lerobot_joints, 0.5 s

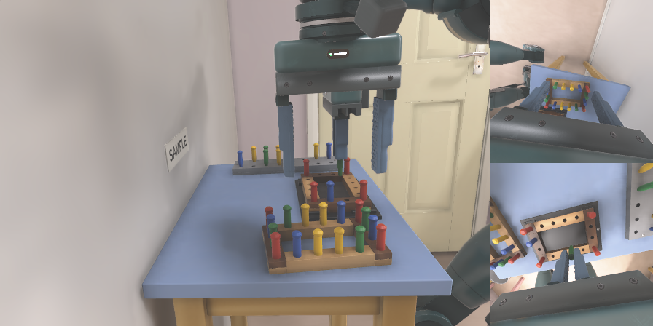R joints 102 34 -113 124 -90 71 -92, 342 -107 825, 0 0 -100, 0 -100 0, 11. L joints 103 46 -102 117 -83 84 -21, 399 168 890, 0 1 -100, 100 0 0, 80. Torso joints 306. Base. Camera 456 524 1001, 9 -95 -29, -99 -7 -7
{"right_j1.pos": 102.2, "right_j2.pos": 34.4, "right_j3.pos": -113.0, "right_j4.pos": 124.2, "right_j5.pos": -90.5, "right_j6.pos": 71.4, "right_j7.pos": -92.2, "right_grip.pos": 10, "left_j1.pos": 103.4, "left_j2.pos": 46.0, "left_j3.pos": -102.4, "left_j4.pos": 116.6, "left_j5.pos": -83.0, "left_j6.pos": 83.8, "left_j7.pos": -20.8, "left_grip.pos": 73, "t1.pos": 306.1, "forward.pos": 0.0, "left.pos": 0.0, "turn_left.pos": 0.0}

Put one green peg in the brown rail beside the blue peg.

{"right_j1.pos": 99.2, "right_j2.pos": 19.3, "right_j3.pos": -109.9, "right_j4.pos": 115.1, "right_j5.pos": -89.1, "right_j6.pos": 71.1, "right_j7.pos": -86.0, "right_grip.pos": 0, "left_j1.pos": 103.4, "left_j2.pos": 46.0, "left_j3.pos": -102.3, "left_j4.pos": 116.6, "left_j5.pos": -82.9, "left_j6.pos": 83.9, "left_j7.pos": -20.8, "left_grip.pos": 73, "t1.pos": 305.8, "forward.pos": 0.0, "left.pos": 0.0, "turn_left.pos": 0.0}
